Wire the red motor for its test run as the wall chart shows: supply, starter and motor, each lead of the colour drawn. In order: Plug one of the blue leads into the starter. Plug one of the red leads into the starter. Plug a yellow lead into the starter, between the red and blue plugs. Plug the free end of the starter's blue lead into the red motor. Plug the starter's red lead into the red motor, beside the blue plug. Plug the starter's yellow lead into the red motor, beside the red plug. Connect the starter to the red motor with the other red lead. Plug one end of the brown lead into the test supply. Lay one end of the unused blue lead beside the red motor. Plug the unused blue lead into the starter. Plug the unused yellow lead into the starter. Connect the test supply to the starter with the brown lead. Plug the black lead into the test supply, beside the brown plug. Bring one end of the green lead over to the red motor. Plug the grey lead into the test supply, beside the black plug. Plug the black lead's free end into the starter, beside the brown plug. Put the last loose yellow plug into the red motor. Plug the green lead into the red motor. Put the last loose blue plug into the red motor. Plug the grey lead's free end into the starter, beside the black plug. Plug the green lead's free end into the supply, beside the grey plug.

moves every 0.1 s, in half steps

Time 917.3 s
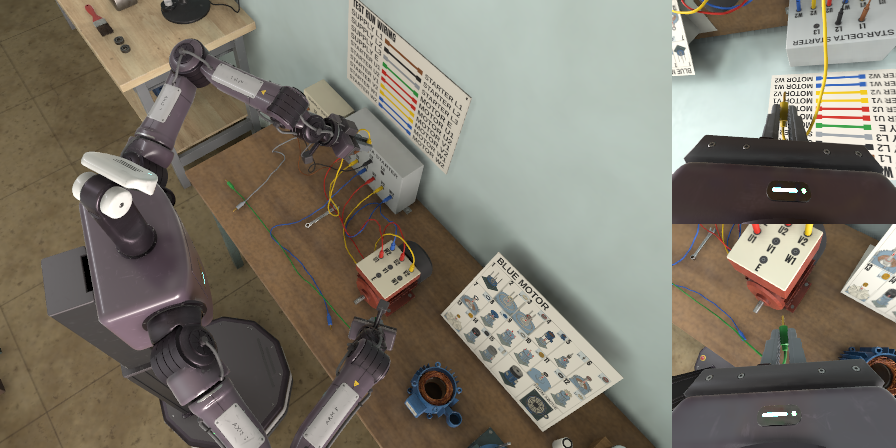C561 R526833360515582555596501472011e470772263 L520770460569567528463500593011e410723485

B503492505
hold
hold
hold
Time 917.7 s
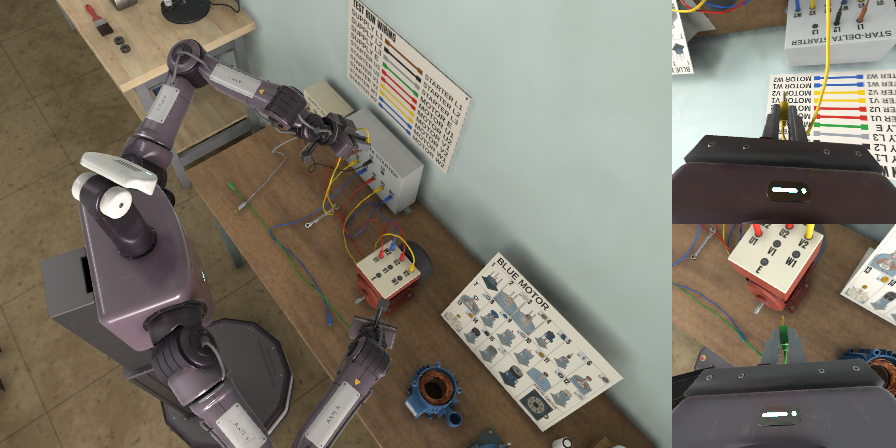C561 R526832361516583554596500472011e472772262 L518770461569567528462501593011e410723484

hold
hold
hold
hold
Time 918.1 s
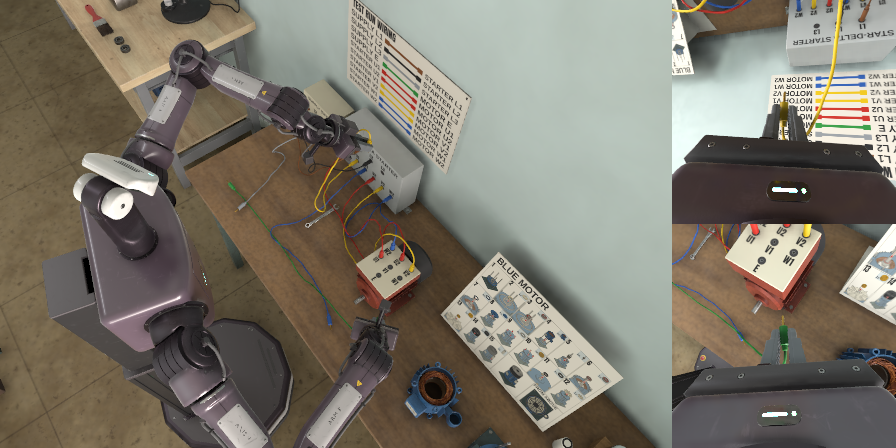C561 R527833360515582554596501472011e472772262 L520770460569567528462500593011e411723484

hold
hold
hold
hold
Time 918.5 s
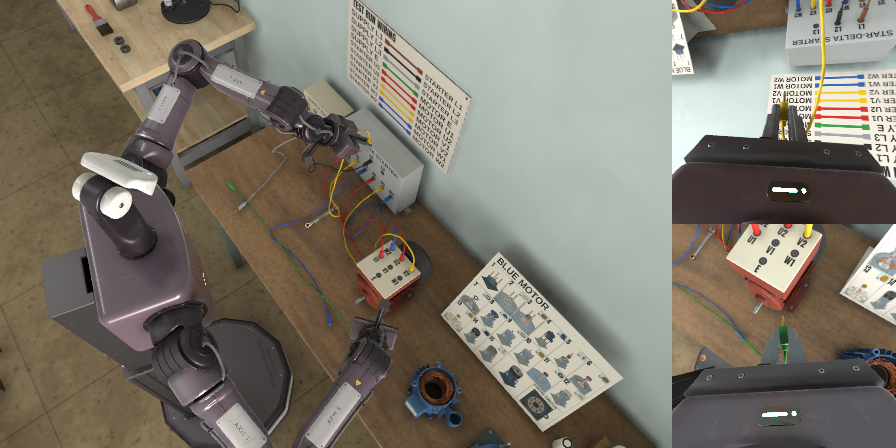C561 R526832360516582554596500472011e472772262 L519770461569567528462500593011e411723484

hold
L503506487
L509514473
L518526455
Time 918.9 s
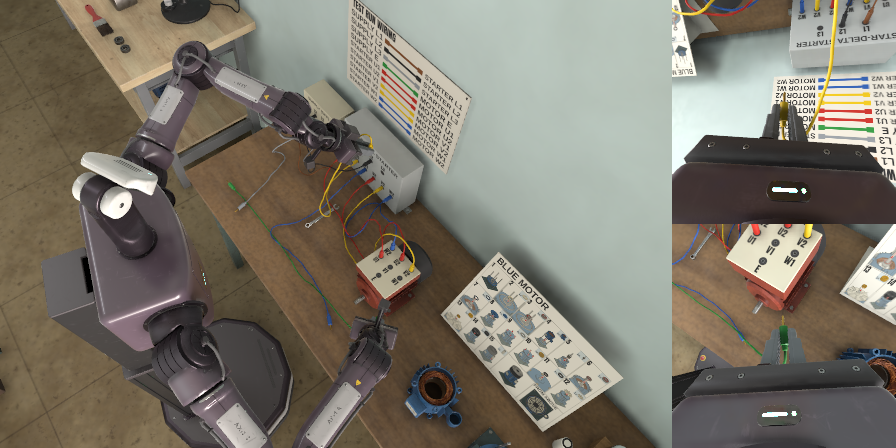C561 R526832361516583554596500472011e472772262 L521773457569567528462500593011e413723483

L529538437
L538550419
L542554408
L543556406e585514432
